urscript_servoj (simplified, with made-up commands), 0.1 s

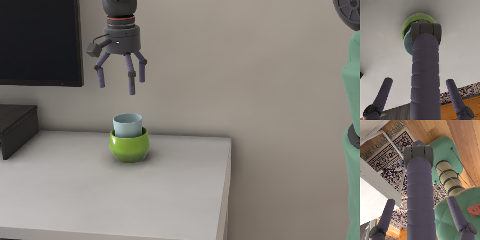R joints -26 38 10 96 -26 48 46, 493 16 279, 0 0 -100, 0 -100 0, 102. L joints 41 54 2 53 -16 59 -35, 542 608 182, 1 0 -100, 0 -100 0, 102. Torso joints 296. Camera -567 300 517, 93 15 -34, 15 -99 -2
right: servoj([-0.4616, 0.6624, 0.1761, 1.6799, -0.4470, 0.8405, 0.7983])
right: rq_move(0)
left: servoj([0.7125, 0.9375, 0.0324, 0.9186, -0.2730, 1.0376, -0.6036])
left: rq_move(0)
set_torso([0.296])

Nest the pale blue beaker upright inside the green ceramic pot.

left: servoj([0.7040, 0.9136, 0.0222, 0.9209, -0.2687, 1.0752, -0.6050])
